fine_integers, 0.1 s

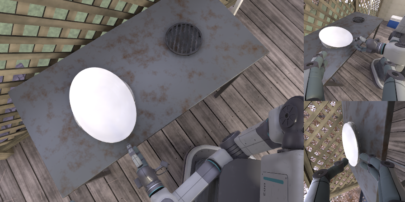R 538 -113 94, 66 -66 -36, -25 26 -93, 27, tips 0 -23 146, 12 21 147, -12 21 147. L 582 85 245, -12 -80 -58, -98 17 -4, 126, tips 0 75 145, 12 -74 147, -12 -74 147. Camera 442 -108 855, 7 -26 -96, -98 -18 -3
53825,-11301,9412,-8684,21156,-14515,2727,0,-2295,14551,1152,2142,14677,-1151,2142,14677,58171,8513,24461,14724,-17878,7952,12610,0,7516,14544,1152,-7410,14652,-1151,-7410,14652

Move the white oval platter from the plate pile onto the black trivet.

54105,-11596,8682,-8685,21152,-14518,2774,0,-2269,14555,1151,2177,14686,-1152,2177,14686,58173,8495,24462,14729,-17891,7954,12610,0,7516,14543,1152,-7410,14652,-1152,-7410,14652
